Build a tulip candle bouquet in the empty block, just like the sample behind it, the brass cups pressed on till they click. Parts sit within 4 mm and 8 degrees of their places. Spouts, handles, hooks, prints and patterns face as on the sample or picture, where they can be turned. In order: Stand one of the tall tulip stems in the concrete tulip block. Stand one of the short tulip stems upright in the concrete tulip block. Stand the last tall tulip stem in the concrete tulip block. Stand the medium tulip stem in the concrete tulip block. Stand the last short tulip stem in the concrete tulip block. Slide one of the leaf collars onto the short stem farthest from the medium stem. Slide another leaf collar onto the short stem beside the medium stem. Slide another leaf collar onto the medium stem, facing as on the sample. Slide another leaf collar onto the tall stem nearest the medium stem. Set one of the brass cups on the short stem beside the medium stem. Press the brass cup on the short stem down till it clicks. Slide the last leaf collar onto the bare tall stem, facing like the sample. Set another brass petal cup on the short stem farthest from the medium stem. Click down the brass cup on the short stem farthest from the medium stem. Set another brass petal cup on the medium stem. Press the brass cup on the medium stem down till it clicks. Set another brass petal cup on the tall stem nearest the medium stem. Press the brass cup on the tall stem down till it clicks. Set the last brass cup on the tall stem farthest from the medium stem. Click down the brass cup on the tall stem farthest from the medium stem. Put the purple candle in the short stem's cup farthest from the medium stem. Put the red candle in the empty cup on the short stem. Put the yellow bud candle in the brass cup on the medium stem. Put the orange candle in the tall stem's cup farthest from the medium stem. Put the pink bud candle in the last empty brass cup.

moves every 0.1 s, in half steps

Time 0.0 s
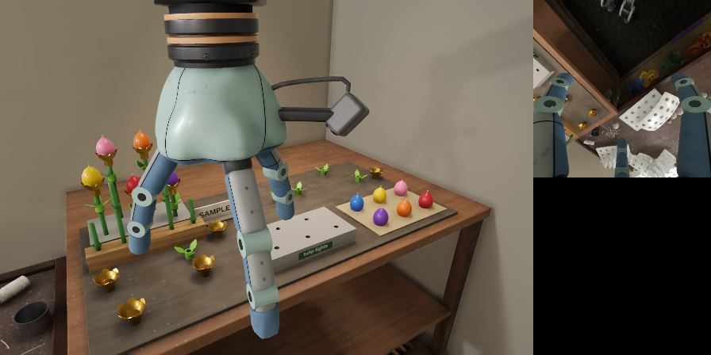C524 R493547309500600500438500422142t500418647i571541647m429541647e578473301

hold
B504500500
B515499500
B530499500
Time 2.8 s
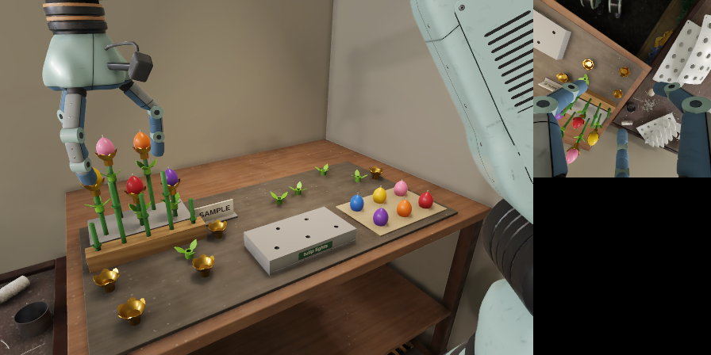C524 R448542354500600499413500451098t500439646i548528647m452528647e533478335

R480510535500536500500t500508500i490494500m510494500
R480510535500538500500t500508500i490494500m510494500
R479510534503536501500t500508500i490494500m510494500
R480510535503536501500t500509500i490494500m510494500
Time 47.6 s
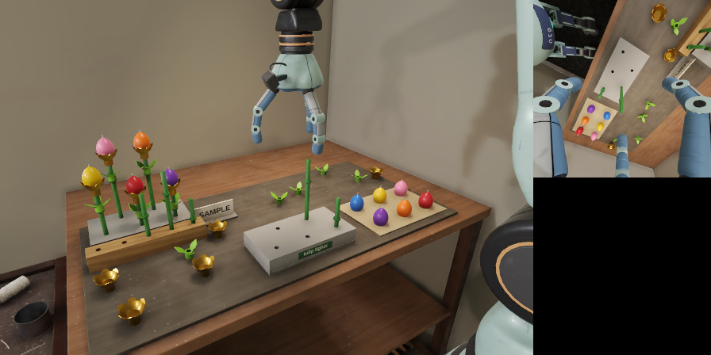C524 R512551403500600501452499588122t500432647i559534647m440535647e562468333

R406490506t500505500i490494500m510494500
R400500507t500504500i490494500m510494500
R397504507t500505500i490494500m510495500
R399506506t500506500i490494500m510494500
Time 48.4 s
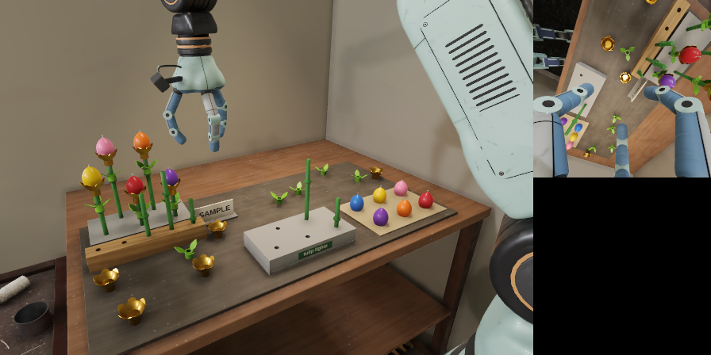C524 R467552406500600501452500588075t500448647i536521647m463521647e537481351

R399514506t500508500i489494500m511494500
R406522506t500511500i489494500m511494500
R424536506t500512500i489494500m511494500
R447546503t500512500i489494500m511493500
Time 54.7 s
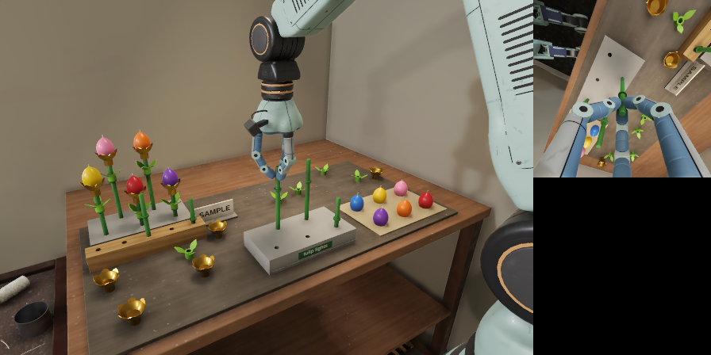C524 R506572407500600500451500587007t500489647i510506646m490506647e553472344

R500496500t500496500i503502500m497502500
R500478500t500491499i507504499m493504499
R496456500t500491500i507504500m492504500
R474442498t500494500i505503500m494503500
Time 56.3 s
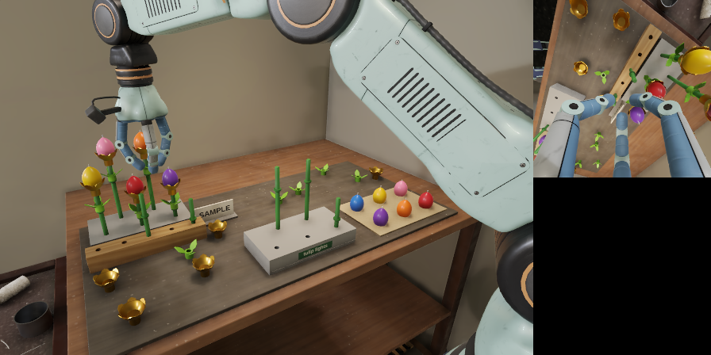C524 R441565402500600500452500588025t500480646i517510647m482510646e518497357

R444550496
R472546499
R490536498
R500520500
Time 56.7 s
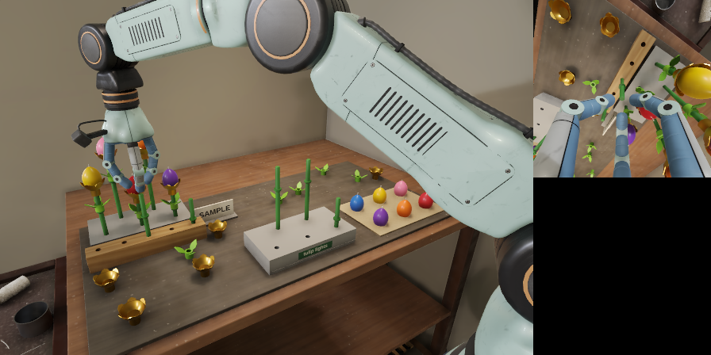C524 R436574401500600500452500588025t500480646i517510647m482510646e511505359

hold
hold
hold
R502516499
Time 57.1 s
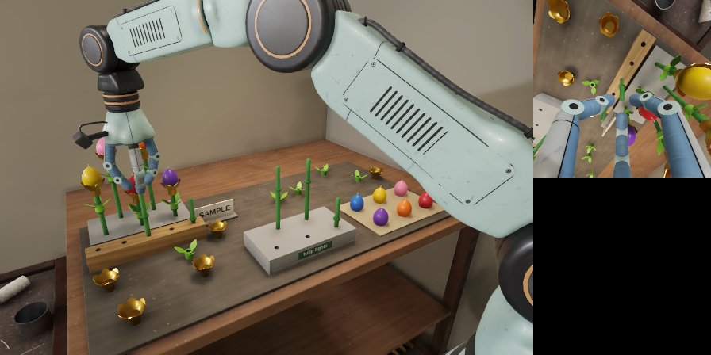C524 R436574401499600500452499588025t500480646i517510647m482510646e511505359

R500530500
R498538501
R500536500t500504500i496497500m504498500
R500524500
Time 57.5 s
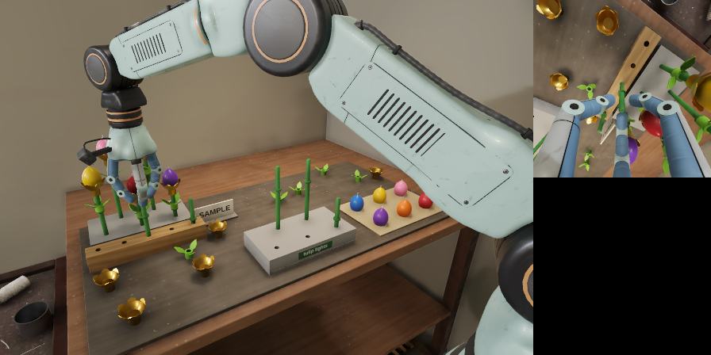C524 R436582401500600500452500588022t500481646i516509647m483509646e511506359

R500512500t500504500i496497500
Rt500504500i495497500m504498500
Rt500504500i495497500m504498500
Rt500504500i495497499
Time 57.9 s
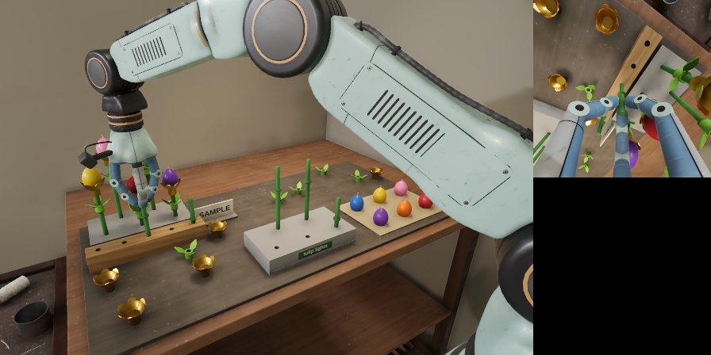C524 R436583401500600500452499588011t500486646i511506647m488507646e511506359

Rt500504500i495497499m504498500
Rt500504500i495497500m504498500
Rt500501500i499500500m501500500
R500496500t500503498i495497497m505497497
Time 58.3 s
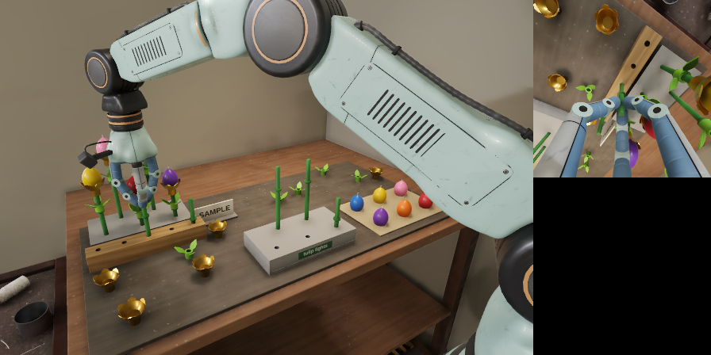C524 R436583401500600500452499588007t500488647i509505647m489506647e511506359

R500480500t500507495i490494492m510494493
R500458500t500510494i486492490m513492491
R502434499i488493492
R510420497i488494493m512493493
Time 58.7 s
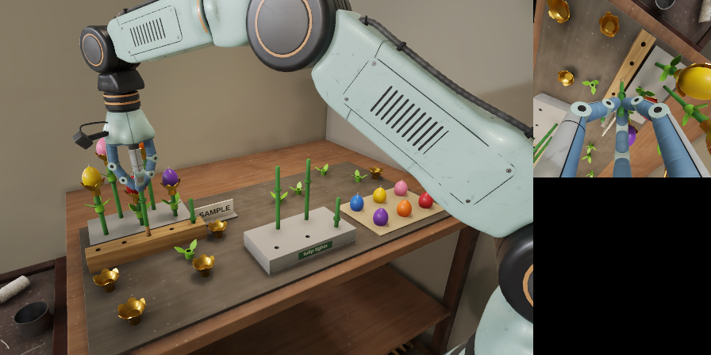C524 R436574401499600500452499588004t500489646i507504645m491505645e512504358

R537428494
R567442490
R589458485
R597474483
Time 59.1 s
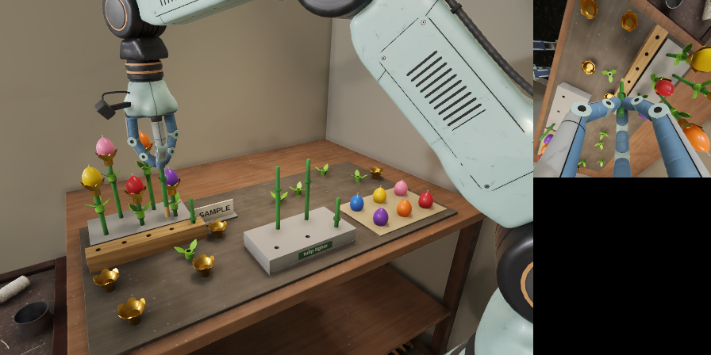C524 R452561399499600501452499588004t500489646i507504646m491506646e523491354

R597484483
R597486483
R597486483
R599486482
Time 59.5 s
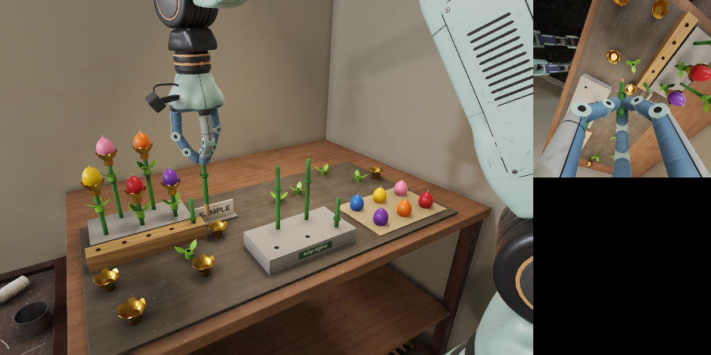C524 R473558395499600501452499588004t500489646i507504646m491506646e540477346

R599486482
R597486483499498498500
R597492483
R593502483
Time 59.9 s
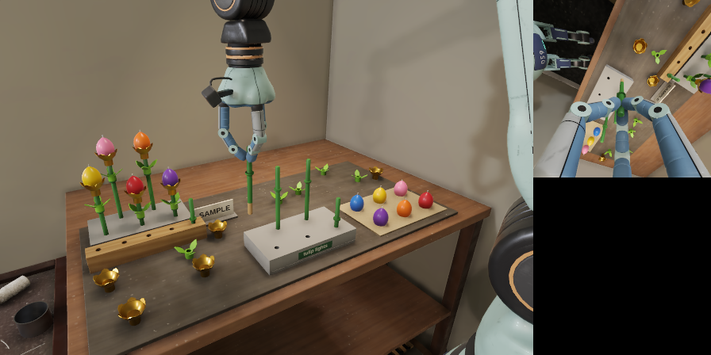C524 R495556391499600501451499587004t500489646i507504646m491506646e556470336

R575520488
R552536491
R525540496
R506532499
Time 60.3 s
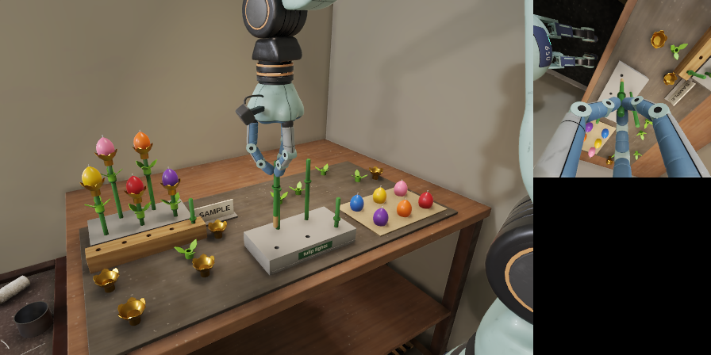C524 R504562389499600500451499587004t500489646i507504646m491506646e562468332

R500518500
R500506500
Rm511492493
hold
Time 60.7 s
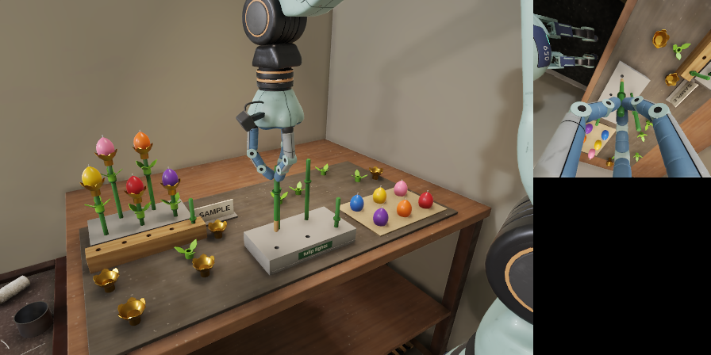C524 R504564389500600500451499587004t500489646i507504646m490505646e561468333

R500502500
R501520502
R502536504
R501540502
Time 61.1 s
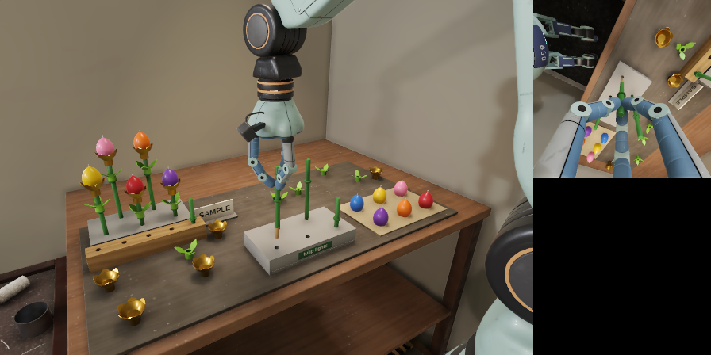C524 R504570389500600500451500587004t500489646i507504646m490505646e560469334

R500534500
R502528499
R502524499
R498526501
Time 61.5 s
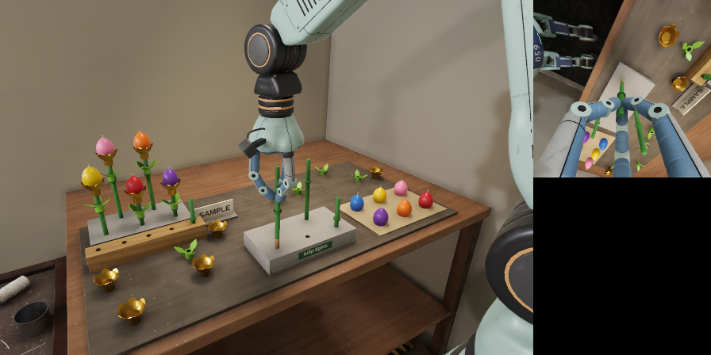C524 R505576389500600500451500587004t500489646i507504646m490505646e558469336

R497530499
R497528499
R500522500
R500512500
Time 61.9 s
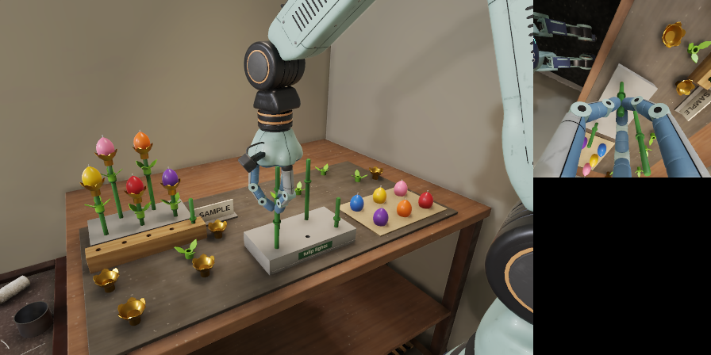C524 R504581389500600500451500587004t500489646i507504646m490505646e556470338

R500504500
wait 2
Rt500505498i494497497m506496497
R500498500t500501500i499500500m501500500
Rt500498500i502501500m498501500
R500496500t500496500i504502500m496502500
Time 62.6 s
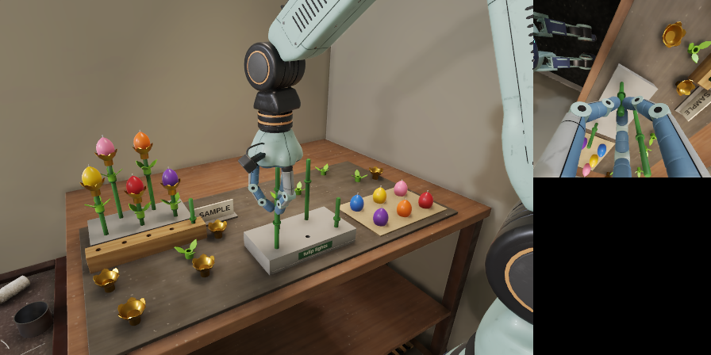C524 R504581389500600500451499587007t500488646i509505646m489506646e555470338

R500480500t500492500i509505500m493504500
R496458502t500492500i509505500m493504500
R481440510500498500500t500495500i506504500m496503500
R461438520500496500500
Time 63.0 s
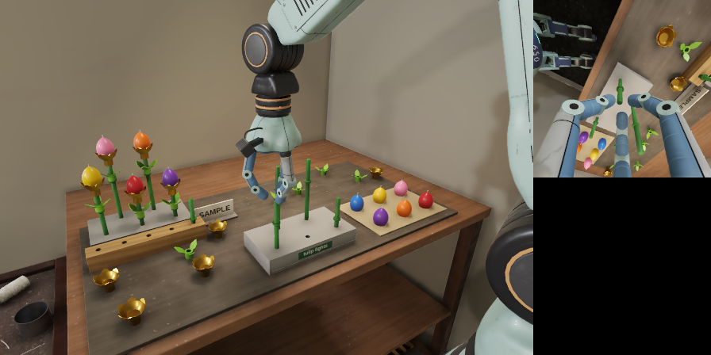C524 R503573390499600501451499587024t500480646i517509646m483510646e557469336

R435452534500492500500
R418474541499488498500
R410490547500484500500i501500501
R408500548500482500500
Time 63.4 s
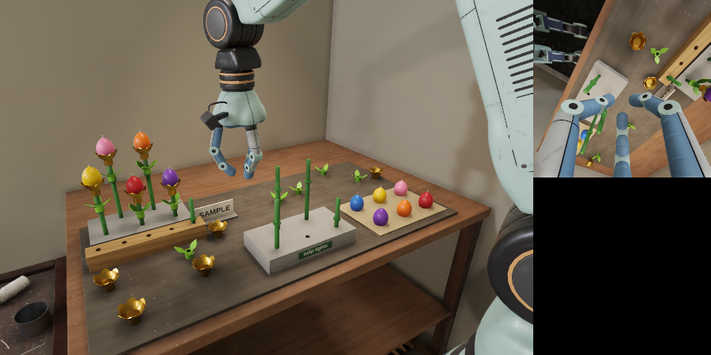C524 R486566399500600500444500583024t500479646i517510646m483510646e547474345

R410510547500482500500
R411518545501484502500
R414530543501486502500
R422542541501488502500
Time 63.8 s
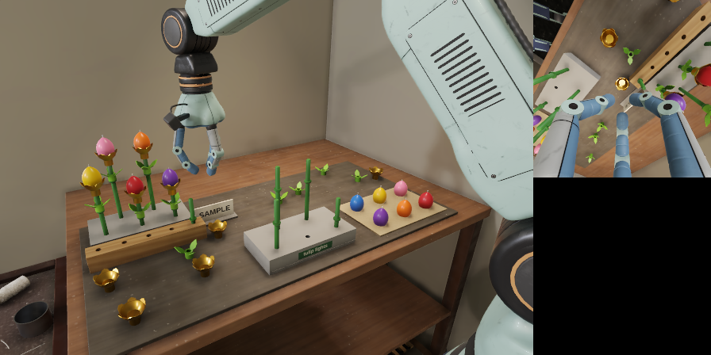C524 R467569409501600500434500575025t500479646i518510647m483510646e532486356

R442556531501492502500
R465562519
R484552508501498502500
R496536502
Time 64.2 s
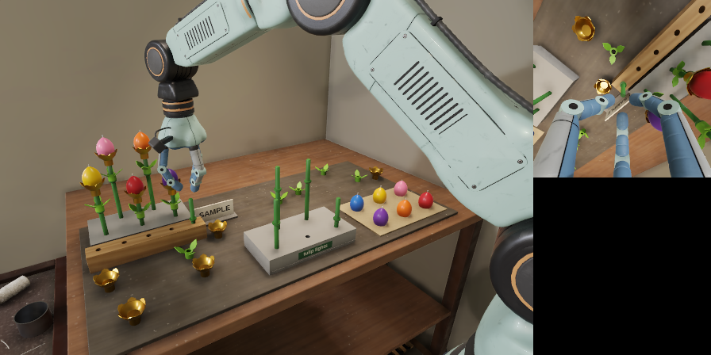C524 R458581414500600500431500572025t500479646i518510647m483510646e523495362

R500518500
R502506499
hold
hold
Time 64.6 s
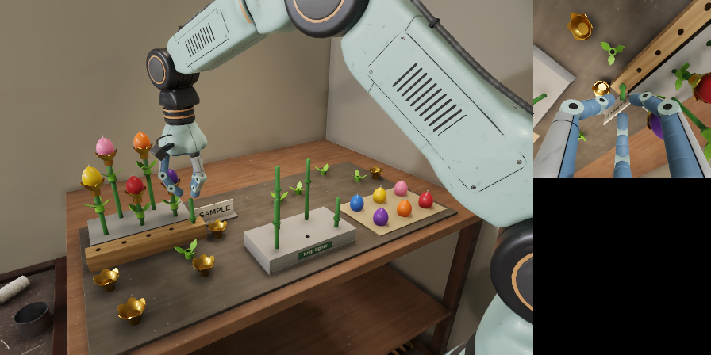C524 R458584413500600500431500572025t500479646i518510647m483510646e523496362

R498514501
R497530499
R499538498
R500536500t500504501i495497500m503498501
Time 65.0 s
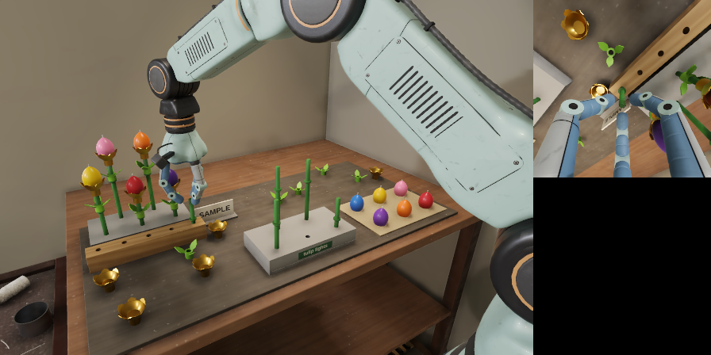C524 R457589413500600500431500572025t500479646i518510647m483510646e522497363

R500526500
R500512500t500504500i495497499m504498500
Rt500506500i494497500m505497500
Rm505497500
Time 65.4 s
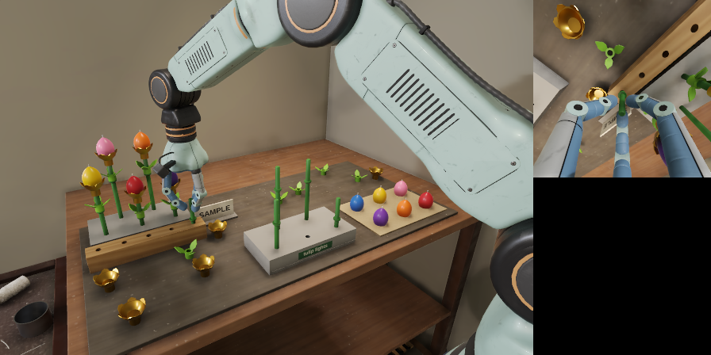C524 R458593413500600500431500572015t500484647i513507647m486508647e521498363

Rt500505500i495498500
Rt500505500i494497500m505497500
Rt500506500m505497500
Rt500503498i495497497m505497497
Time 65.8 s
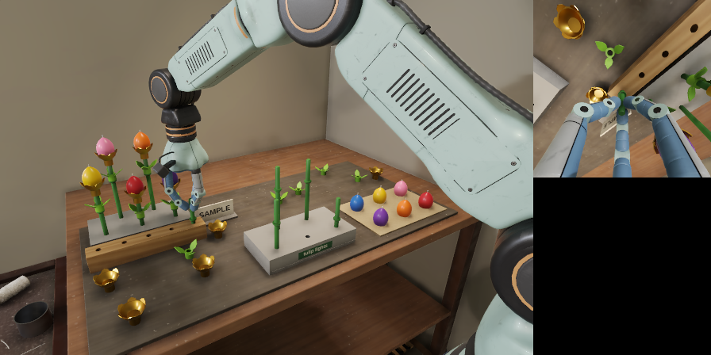C524 R458592413500600500431500572006t500489648i509505648m490506648e521498363

R500498500t500506496i490494493m510494493
R500482500t500510493i485491489m515491489
R500458500
R502434499i487493491m513492491
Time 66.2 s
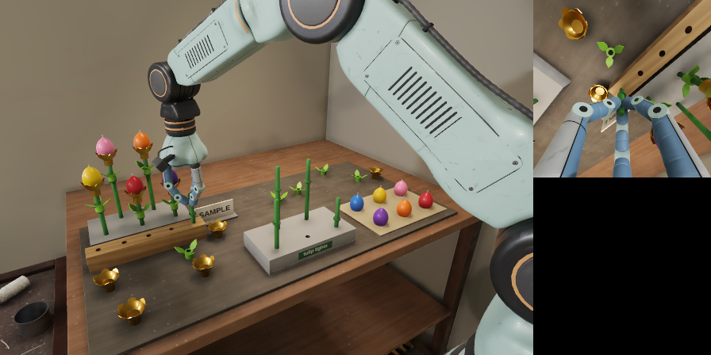C524 R457588413500600500431500572004t500490646i508504647m491505646e522497363

R505420497
R524422485500502500500
R549430472500506500500
R569446464500508500500
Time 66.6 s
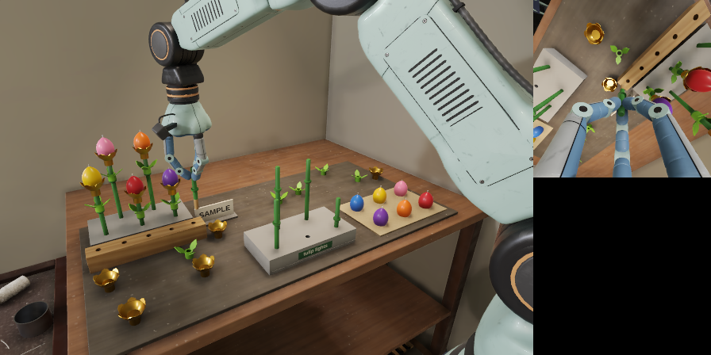C524 R463571410499600501432499573004t500490646i508504646m491505646e529488357

R583464461500510500500
R590478464499512498500
R591484468499512498500
R594490473499512498500
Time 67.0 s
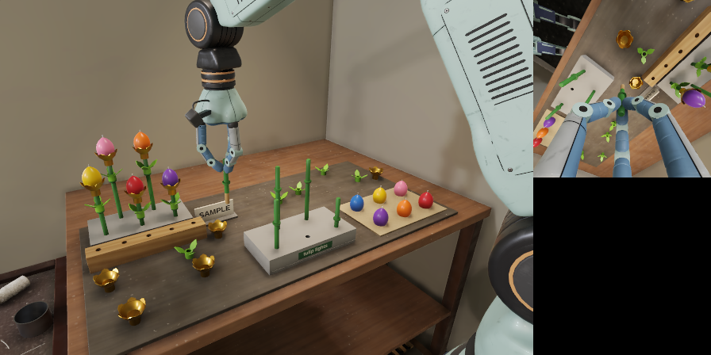C524 R482566402499600501438499579004t500490646i508504646m491505646e544476347

R597492478499514498500
R599494482499514498500
R598494489499512498500
R598500493499512498500
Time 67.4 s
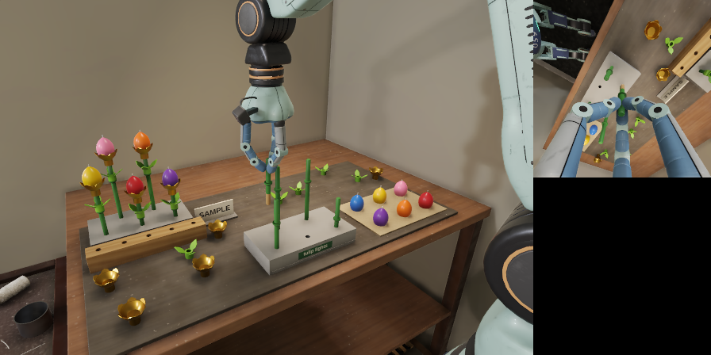C524 R503564398499600501447499585004t500490646i508504646m491505646e557470337

R594510498499510498500
R573526502499506498500
R550540505502504499500
R524542503
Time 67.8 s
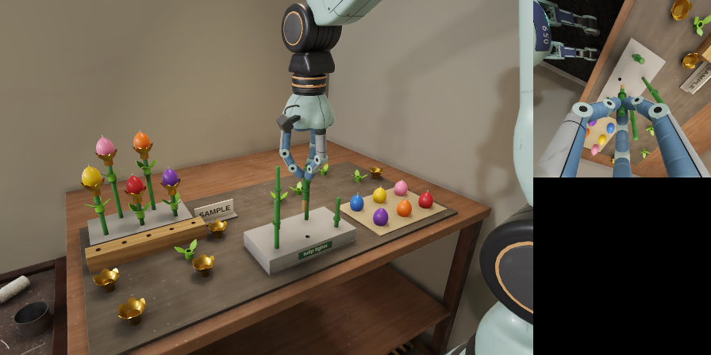C524 R520569398499600501451499587004t500490646i508504646m491505646e562468333

R507532501
R500518500499500498500
hold
hold
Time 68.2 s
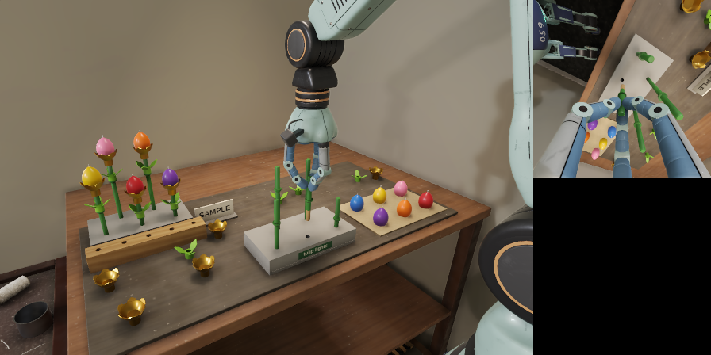C524 R521574398500600501452499587004t500490646i508504646m491505646e561468334

hold
R500518500
R502536499
R502540499
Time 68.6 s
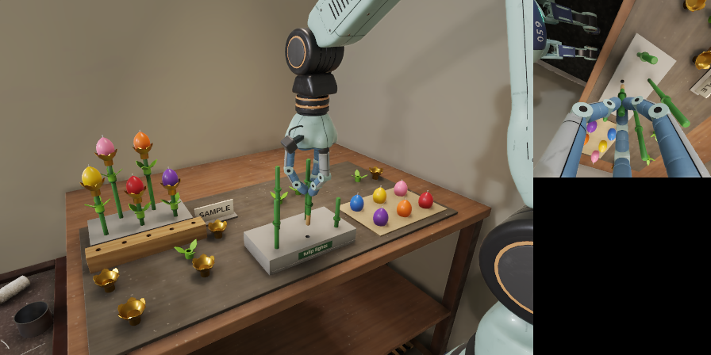C524 R521578398500600501452500587004t500490646i508504646m491505646e560469336

R500534500
R500526500
R500522500
R500526500
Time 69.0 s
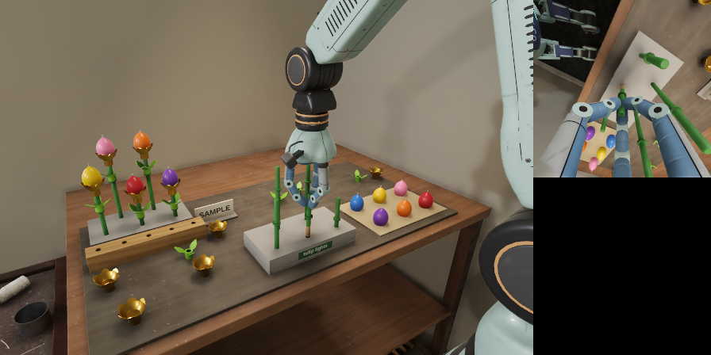C524 R521584398500600501452500587004t500490646i508504646m491505646e558470339

R498530501
R498530501
R499524503
R501512502
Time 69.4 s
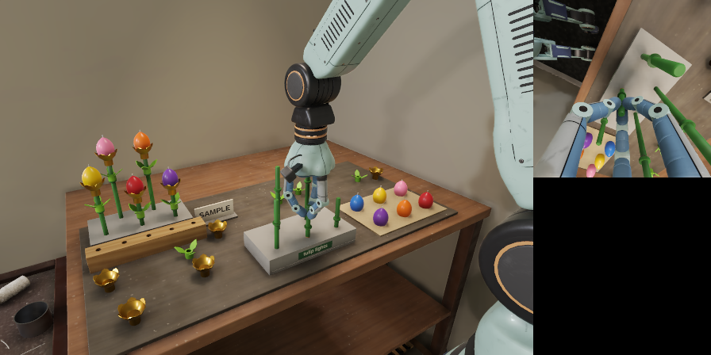C524 R521591398500600501452500587004t500490646i508504646m491505646e556471343

hold
hold
hold
Rt500505497i494496496m507496496
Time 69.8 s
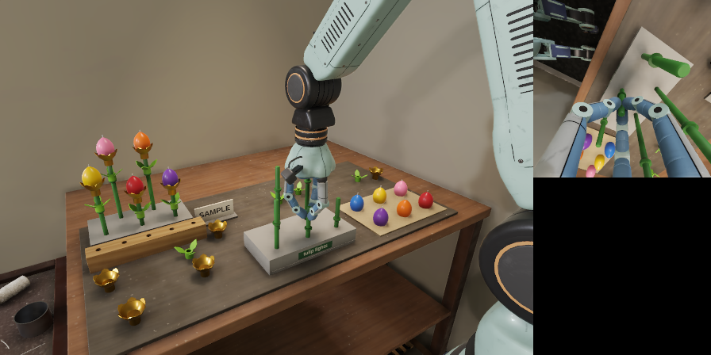C524 R521591398500600501452499587004t500490646i508504646m491505646e556471343

R498498501t500501500i499500500m501500500
Rt500498500i502501500m498501500
R500496500t500496500i503502500m496502500
R500478500t500491499i509505499m492504499
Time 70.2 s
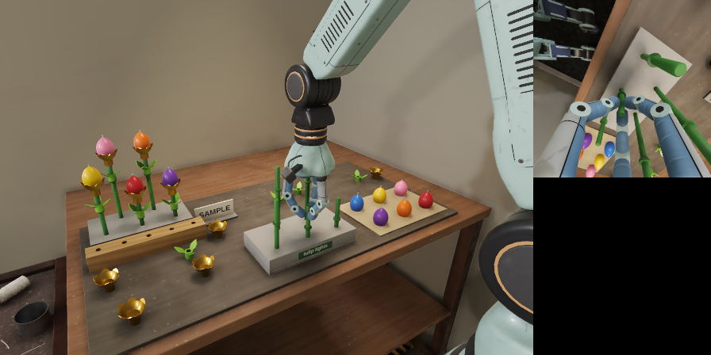C524 R521590398500600501452500587010t500487646i510506646m488507646e556471343

R501456502t500491500
R503432505500502500500t500494500i506504500m495503500
R504414512t500498501
R508406523500506500500
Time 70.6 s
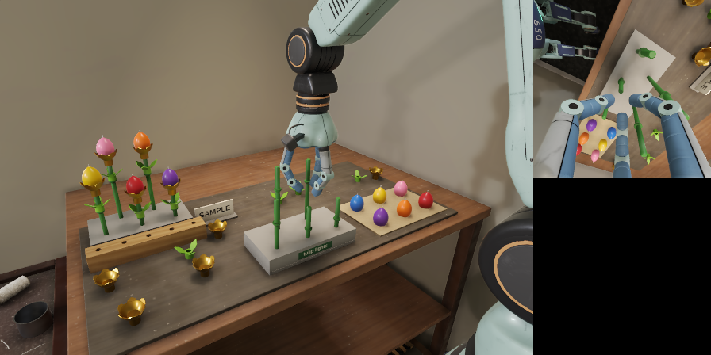C524 R522574400500600501453499588025t500479646i517510646m482510646e560469336

R512408539500510500500t500498501i503502501m498501501
R517432563500516500500t500498500
R520460585500524500500t500498500
R519496596500530500500
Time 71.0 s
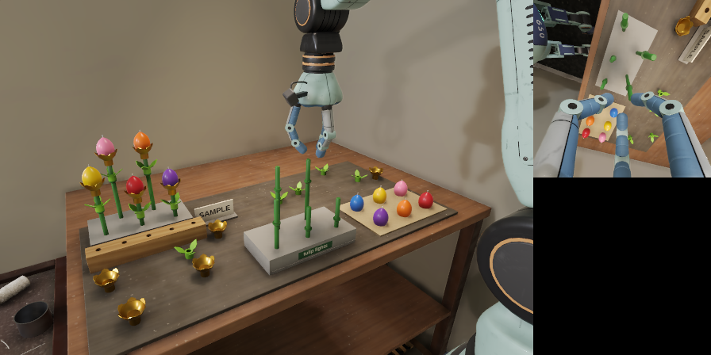C524 R525561415499600501466499594029t500477647i520512647m481511647e560469338

R515526598500534500500
R509544595500536500500
R503554591502536499500
R499560589502534499500
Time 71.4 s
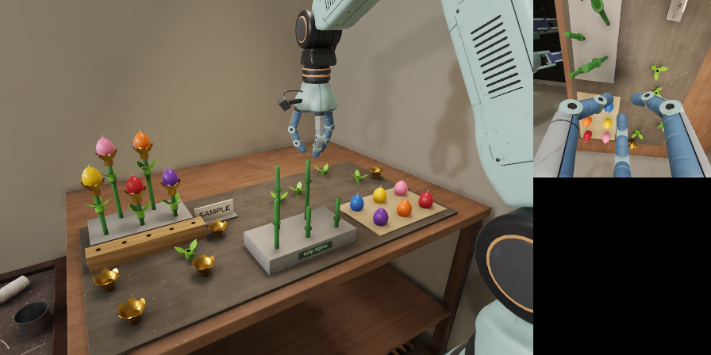C524 R527570436500600500492500600030t500477647i520512647m481511647e555476356

R495562589502532499500
R492562588502530499500
R488564585503528501500
R484568581503526501500
